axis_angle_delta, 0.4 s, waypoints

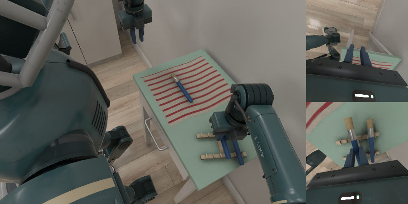R 437 -180 171, 0 0 -100, 92 -39 1, 15. L 378 298 224, 1 0 -100, 100 -4 1, 21. Base. Camera 148 -279 705, 25 49 -84, 88 -47 -1

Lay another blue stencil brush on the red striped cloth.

right position: -0.8 15.6 0.3; rotation: 0.00 0.01 1.00 13.0; gripper: 0.9
left position: 0.0 0.1 -0.1; rotation: -0.57 0.81 -0.12 0.1
base: 0.0 0.0 0.0
